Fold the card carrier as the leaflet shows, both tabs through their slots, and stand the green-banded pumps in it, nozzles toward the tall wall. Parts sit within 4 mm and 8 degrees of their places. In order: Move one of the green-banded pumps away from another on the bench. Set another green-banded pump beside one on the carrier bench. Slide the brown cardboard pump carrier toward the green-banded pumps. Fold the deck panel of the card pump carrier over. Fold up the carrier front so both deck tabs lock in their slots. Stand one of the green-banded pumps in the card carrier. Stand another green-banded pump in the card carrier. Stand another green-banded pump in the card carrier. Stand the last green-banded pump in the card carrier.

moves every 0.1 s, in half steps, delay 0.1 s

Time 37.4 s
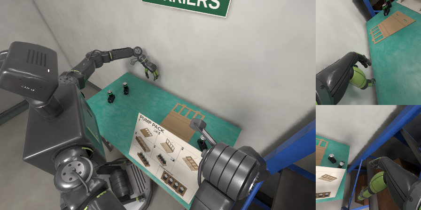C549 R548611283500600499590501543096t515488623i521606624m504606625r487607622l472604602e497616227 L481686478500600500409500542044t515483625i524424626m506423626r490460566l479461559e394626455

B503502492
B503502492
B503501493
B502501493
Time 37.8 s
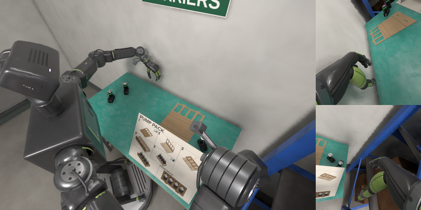C549 R547611281500600499591501541096t515488623i521606624m504606625r487607622l472604602e496616226 L485686477500600500410500544044t515483625i524424626m506423626r490460566l479461559e398626457

B502501494
B502501496
B501500497
Ll500501501
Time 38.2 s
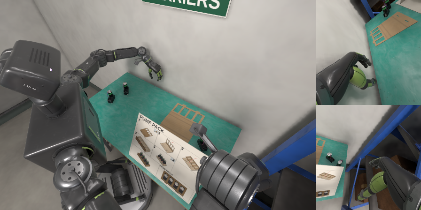C549 R547611279500600500592500540096t515488623i521606624m504606625r487607622l472604602e495616225 L488686476501600500411500546044t515483625i524424626m506423626r490460566l479460559e401626458

hold
hold
hold
hold
L498498499500500500500
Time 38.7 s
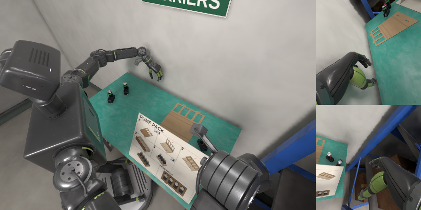C549 R547611279500600499592501539096t515488623i521606624m504606625r487607622l472604602e494616225 L488686476501600500411501546044t515483625i524424626m506423626r490460566l479461560e401626458

hold
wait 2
Ll500499499
hold
hold
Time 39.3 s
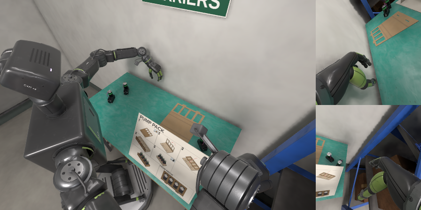C549 R547611279500600499592501539096t515488623i521606624m504606625r487607622l472604602e494616225 L488686476501600501411501546044t515483625i524424626m506423626r490460566l479461559e400626458

hold
Ll501500500
hold
L498498499500500500500
hold
Ll500501501
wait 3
Lt500502500i499496500m500504498
Lt500511501i497487501m499517489
Lt500521500i495479500m499531470
Lt500525499i493479499m500528460
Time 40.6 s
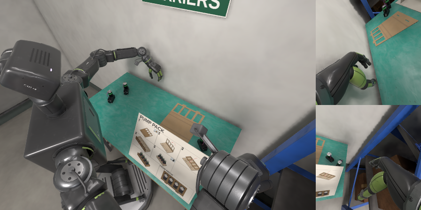C549 R547611279500600499592501539096t515488623i521606624m504606625r487607622l472604602e494616225 L488686476501600501411501546046t515486625i523419626m506429622r490460566l479461560e400626458

Lt500520498i494483497m501514465
Lm501502480
Lm500501490l500499500
Lm500501495
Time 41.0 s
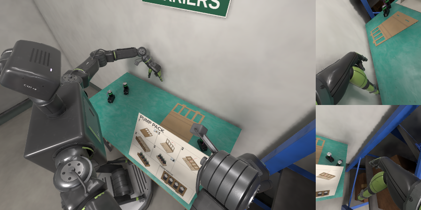C549 R547611279500600499592501539096t515488623i521606624m504606625r487607622l472604602e494616225 L488686476501600501411501546070t515511623i516396624m506455580r490460566l479461560e400626458

Ll500499499
Rm500499500
Ri498500500m500485500r500492501l500499501
Ri496500500m500453485r500462496l502480507
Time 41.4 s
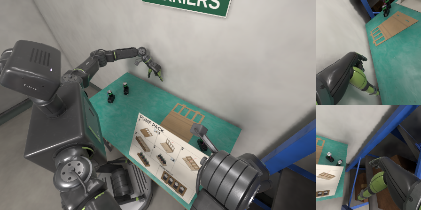C549 R547611279500600499592501539096t515488623i521606624m504606625r487607622l472604602e494616225 L488686476501600501411501546072t515512623i515395624m506456575r490460566l479460559e400626458

Ri495500500m501444465r502437471l505448498 Ll500501500
Rm502457453r502445450l507437471
Ri498500500m502481463r502472451l505457452
Rr501495472 Ll501500500
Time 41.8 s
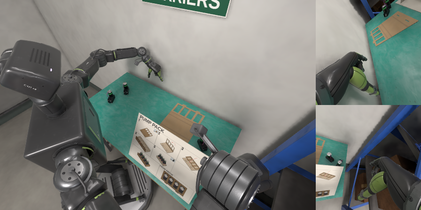C549 R547611279500600499592501539074t515488623i516605624m505549593r489545596l476553601e494616225 L488686476501600501411501546072t515512623i515395624m506456575r490460566l478461559e400626458

Rl500500481
Rr500501497
Rr500500498
Ll500500501
hold
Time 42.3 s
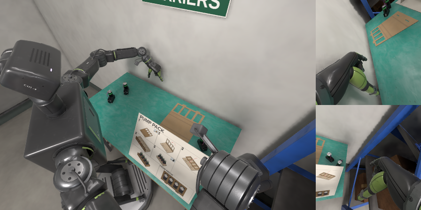C549 R547611279500600499592501539071t515488623i516605624m506543575r490540566l478539560e494616225 L488686476501600501411501546072t515512623i515395624m506456575r490460566l479461560e400626458

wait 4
Ll501500500
hold
hold
Ll500500499
hold
hold
L502498496t500498501i500501500
L513502480t500484501i500511501
L529506458500502500500t500483499
L546514439i500515495
L556518426500504500500t500492493i500514488
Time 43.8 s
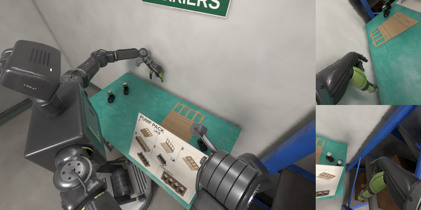C549 R547611279500600499592501539071t515488623i516605624m506543575r490540566l478538560e494616225 L491686473501600501411501546060t515504625i515402625m506456575r490460566l479461559e402627457

L560522421500504500500t501490487i501514483
L560526421500504500500t501490485i501511487e554510486
L558528421499504502500t501488489i501510494
L557526422500504500500t501488495i501510499
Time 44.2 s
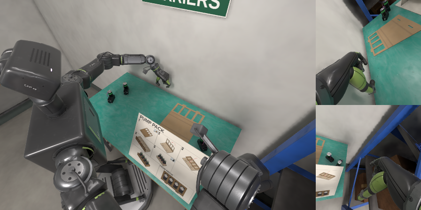C549 R547611279500600499592501539071t515488623i516605624m506543575r490540566l478538560e494616225 L503691458501600500412501548035t516488615i516421611m506456575r490460566l479461559e411630455

L557530422500504500500i501505500
L559532425500506500500t501492499i501505500
L557536424t499502499i500502499
L556538426500504500500t500500499i501506498m500500498r500500498l500500499e566520459
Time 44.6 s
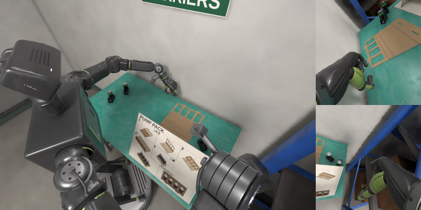C549 R547611279500600499592501539071t515488623i516605624m506543575r490540566l478538560e494616225 L518699438500600500414500552016t517475607i517431608m506456575r490460566l479461559e425634450

L554542430500504500500t500500501i500502500m500500499r500501500l500500501e566522452
L552542435t501497500r500500501l500500501e564526447
L537542449500502500500t500498500i500500501m500500501r500500501l500500501e547526451
L524532465t500495498i501506498m500500499r500499499l500500499e534522462
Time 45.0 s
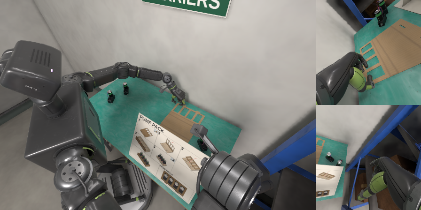C549 R547611279500600500592501539071t515488623i516605624m506543575r490540566l478538560e494616225 L530708423499600500416499554014t517474607i518434607m506456573r490460566l479461560e438639440

L510518482t500498500i500501500m500500501r500499500l500500499e518514477
Lt500497499i500503499m500500499r500500499e506504492
L497496503499500497500t500501501i499497501m500500501r500500501
Ll500500501
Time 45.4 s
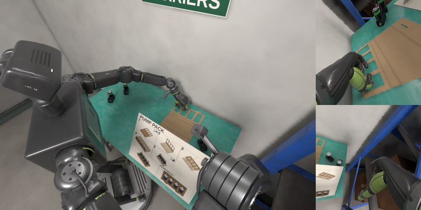C549 R547611278500600500592501539071t515488623i516605624m506543575r490540566l478538560e494616225 L534713418499600500416499554009t517471606i518437607m506457574r490459566l478461559e443642435

L497498501
L498500499
L496514498
L494528499l501500500
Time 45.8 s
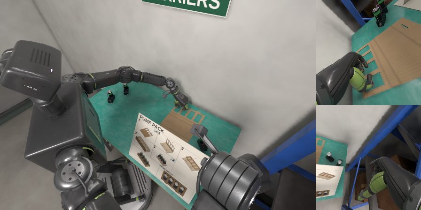C549 R547611279500600500592501539071t515488623i516605624m506543575r490540566l478538560e494616225 L534713418500600500416500555011t517472606i517435607m506457574r490460566l478461560e443642435

L492532499
L493528497
L493522497
L496516500
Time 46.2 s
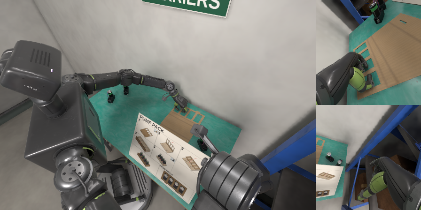C549 R547611278500600500592501539071t515488623i516605624m506543575r490540566l478538560e494616225 L533720417500600499416500555011t517472606i517435607m506457574r490459566l479461560e443646432

L497508501
hold
Lt500495500i500504501
hold
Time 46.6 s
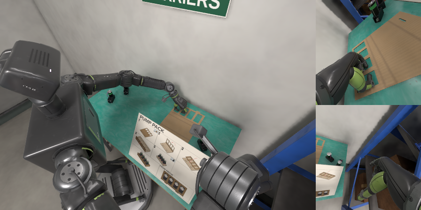C549 R547611278500600500592500539071t515488623i516605624m506543575r490540566l478538560e494616225 L533721417500600499416501554011t517472606i518435607m506457574r490459566l479461560e443647431

L496506500
Li500504500
L492506503i500504500
Lt500503500i500504500
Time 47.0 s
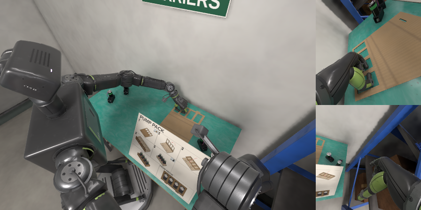C549 R547611278499600500592501539071t515488623i516605624m506543575r490540566l478538560e494616225 L533721417501600499416501554005t517468606i518438607m506457574r490459566l479461560e443647431

Li500504500
Li500504501
Li500504501
Li500500501
Lt501492498i501506497m500500499r500500498l500500498
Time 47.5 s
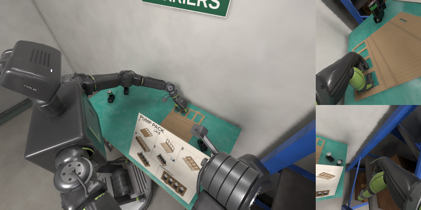C549 R547611278500600500592501539071t515488623i516605624m506543575r490540566l478538560e494616225 L533721417501600499416501554007t517470606i518441608m506457574r490459566l479461560e443647431

Lt502485494i503512493m500500497r500500497l500500497
Lt502481491i503516490r500500497l501500497
Lm500500497r500500497l501500497
Li501517490m500500497r500500497
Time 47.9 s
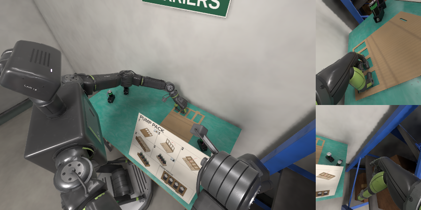C549 R547611279500600500592501539071t515488623i516605624m506543575r490540566l478538560e494616225 L533721417501600499416501554002t519466606i521441607m506457571r490460563l479461557e443647431

Lm500500497r500500497l500500498
Lm500500497r500500497l500500498
Lm500500497l500500498
Lm500500497r500499497l500499498
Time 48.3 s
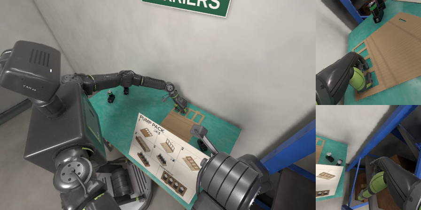C549 R547611278500600500592500539071t515488623i516605624m506543575r490540566l478538560e494616225 L533721417500600499416501555003t517466606i519441608m506457568r490460560l479461554e443647431

L495504502
L495502502m500500497r500499498l500499498
L495496502
L495490502t503483490m500499498r499499498l500499499
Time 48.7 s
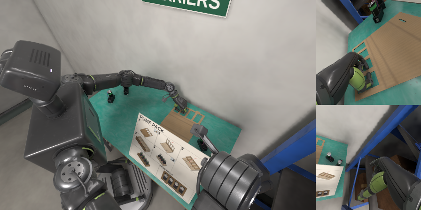C549 R547611279500600500592501539071t515488623i516605624m506543575r490540566l478538560e494616225 L533721417500600499416501555003t517466606i518441608m506456564r490459558l479460552e443647432

L495478502
L496464500
L492458499e496472520
L487456499
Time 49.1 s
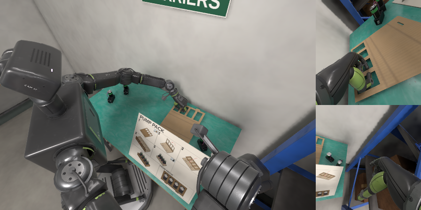C549 R547611279500600500592501539071t515488623i516605624m506543575r490540566l478538560e494616225 L532716417500600500416500555003t518467607i518442608m506456563r490458556l478459551e442645434

L474464515500502500500
L453480538
L434492557500502500500
L426496566500504500500
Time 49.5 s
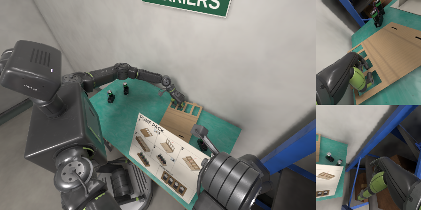C549 R547611278499600500592501539071t515488623i516605624m506543575r490540566l478538560e494616225 L525710422500600500417500555003t519467607i518442608m506456563r490458556l478459551e436640441

L425496568
L424498570e440492533
L425498568
L426498566
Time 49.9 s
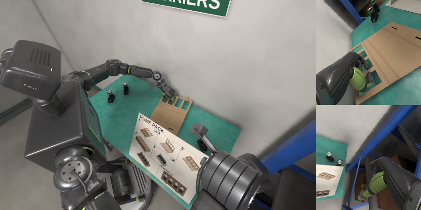C549 R547611279500600500592501539071t515488623i516605624m506543575r490540566l478538560e494616225 L509710437500600500418500557003t519467607i518442608m506456563r490458556l478459551e421638450

L421498562
L416498558500502500500
L414498548500504500500
L410498537500508500500
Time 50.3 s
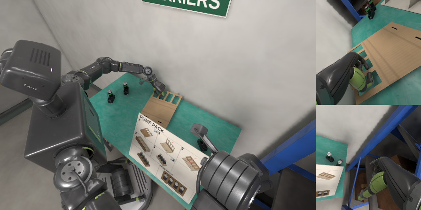C549 R547611279500600500592501539071t515488623i516605624m506543575r490540566l478538560e494616225 L492710451500600500418500557003t519467607i518442608m506456563r490458556l478459551e406637455

L403498523499510502500
L399498507499514502500e427470508
L403498488500516500500
L407498473498520499500
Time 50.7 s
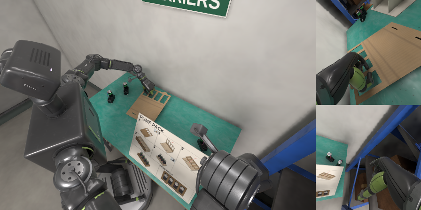C549 R547611279500600499592501539071t515488623i516605624m506543575r490540566l478538560e494616225 L471710455500600500423500564003t519467607i518442608m506456563r490458556l478459551e389632457

L409498458497522501500
L413498449499524502500
L421498446500524500500t500483489i504517488m500499500r500499499l500499499
L432498446500522500500
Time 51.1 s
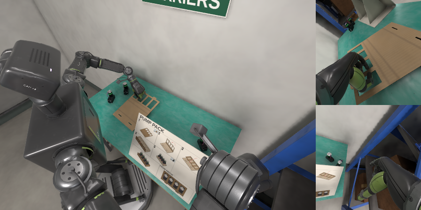C549 R547611279500600499592501539071t515488623i516605624m506543575r490540566l478538560e494616225 L454710447500600500433500575003t519467607i518442608m506456563r490458556l478459551e375626456

L446498455499518502500
L459498465499514502500
L475498476498508499500
hold
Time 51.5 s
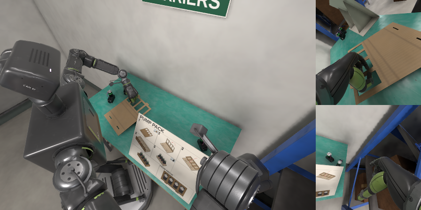C549 R547611279500600499592501539071t515488623i516605624m506543575r490540566l478538560e494616225 L441710437500600500445500584003t519467607i518442608m506455563r490457555l478458550e368621455

L496500498
L498498499499500502500
L498498499
hold
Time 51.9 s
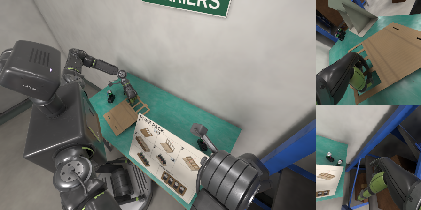C549 R547611279500600499592501539071t515488623i516605624m506543575r490540566l478538560e495616225 L441710436500600499446500584003t519467607i518442608m506455563r490457555l478458550e368620455

L500498500
L503498499 B499501500
L505498498
L505498498 B497502501
L508498497 B496502502
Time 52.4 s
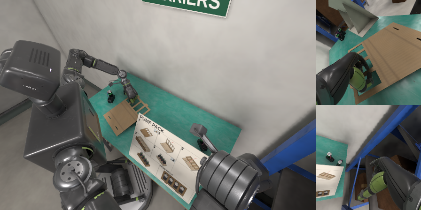C549 R547611279500600499592501539071t515488623i516605624m506543575r490540566l478538560e494616226 L441710436499600499446500584003t519467607i518442608m506455563r490457555l478458550e368621455

L510498498501502498500 B495503502
L511498496 B495504501
L515498496 B494504501
L519498495 B493504502
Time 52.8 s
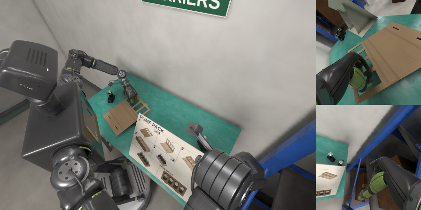C549 R545611280500600500592501540071t515488623i516605624m506543575r490540566l478538560e492616226 L441710436500600500446500584003t519467607i518442608m506455563r490457555l478458550e367622456

L522498494 B492505503
L522498494500502500500 B492506503
L522498495 B491506503
L527498494 B490507503
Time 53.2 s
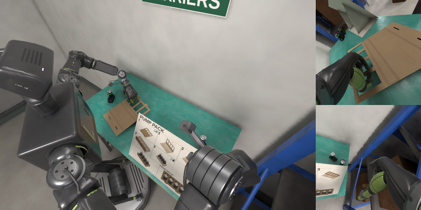C549 R541611282500600499591501541071t515488623i516605624m506543575r490540566l478538560e489616228 L441710436500600500446500584003t519467607i518442608m506455563r490457555l478458550e365625457

L527498493 B490507503
L527498493500502500500 B489508503
L532498493t499483490 B488508504
L534498493e531512503 B488508504
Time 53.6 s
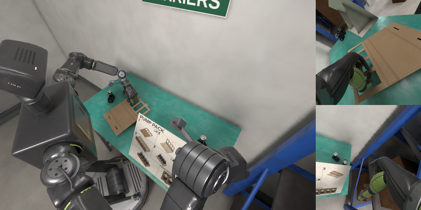C549 R536611284500600499591501541071t515488623i516605624m506543575r490540566l478538560e485616229 L441710436500600500446500584003t519467607i518442608m506455563r490457555l478458550e363628458

L532498493501502498500e531508503 B488508504
L535498492 B487509504
L536500490500502500500 B487509504
L537498491500502500500 B487509504
